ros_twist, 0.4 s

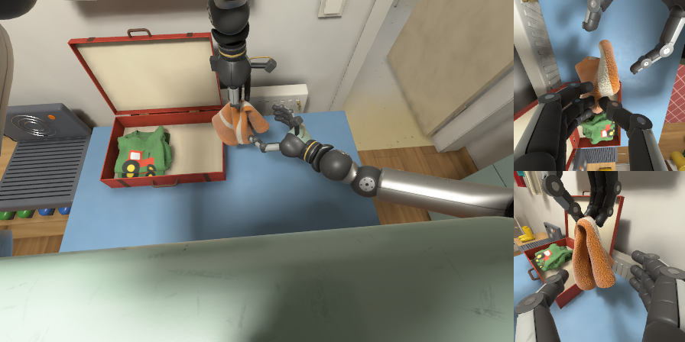R 525 -67 257, 72 66 -22, 68 -73 8, 94, tips 0 -57 145, 23 55 147, 0 55 147, -23 55 147. L 567 9 322, 0 0 -100, -98 17 0, 4, tips 0 8 144, 23 -18 147, 0 -13 146, -23 -18 147. Base. Head -5 64. Camera 117 -7 804, 44 -4 -90, -8 -100 0

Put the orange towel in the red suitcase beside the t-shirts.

right_twist: {linear: {x: 0.035, y: 0.070, z: -0.015}, angular: {x: -0.06, y: -0.11, z: -0.14}}
right_gripper: {position: 0.094}
right_thumb: {thumb_x: 0.000, thumb_y: 0.000, thumb_z: 0.000}
right_index: {index_x: 0.000, index_y: 0.000, index_z: 0.000}
right_middle: {middle_x: 0.000, middle_y: 0.000, middle_z: 0.000}
right_ring: {ring_x: 0.000, ring_y: 0.000, ring_z: 0.000}
left_twist: {linear: {x: 0.000, y: 0.000, z: 0.000}, angular: {x: 0.00, y: 0.00, z: 0.00}}
left_gripper: {position: 0.000}
left_thumb: {thumb_x: 0.000, thumb_y: 0.000, thumb_z: 0.000}
left_index: {index_x: 0.000, index_y: 0.000, index_z: 0.000}
left_middle: {middle_x: 0.000, middle_y: 0.000, middle_z: 0.000}
left_ring: {ring_x: 0.000, ring_y: 0.000, ring_z: 0.000}
cmd_vel: {linear: {x: 0.000, y: 0.000}, angular: {z: 0.000}}
head: {pan: 0.00, tilt: 0.00}
